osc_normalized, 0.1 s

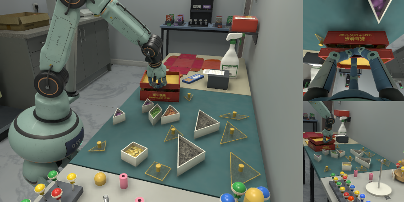R 367 268 93, 0 48 -88, -93 33 18, 3, tips 0 -4 145, 7 3 146, -14 9 148. Base. Camera 653 -774 537, -27 86 -44, 95 30 0

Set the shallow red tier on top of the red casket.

[-0.002, 0.001, -0.009, 0.008, 0.005, 0.003, 0.59, 0.000, 0.000, 0.000, 0.000, 0.000, 0.000, 0.000, 0.000, 0.000, 0.000, 0.000, 0.000]
